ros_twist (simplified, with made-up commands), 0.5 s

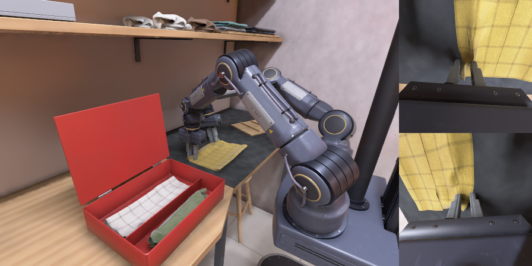R 561 -164 19, -32 0 -95, 95 -1 -32, 17. L 552 33 13, -3 0 -100, -100 1 3, 21. Base. Camera 56 736 471, 51 -77 -38, -83 -56 2

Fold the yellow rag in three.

right_twist: {linear: {x: -0.006, y: -0.001, z: -0.002}, angular: {x: 0.01, y: -0.01, z: 0.00}}
right_gripper: {position: 0.008}
left_twist: {linear: {x: -0.011, y: 0.000, z: 0.001}, angular: {x: 0.00, y: 0.01, z: 0.00}}
left_gripper: {position: 0.009}
cmd_vel: {linear: {x: 0.000, y: 0.000}, angular: {z: 0.000}}
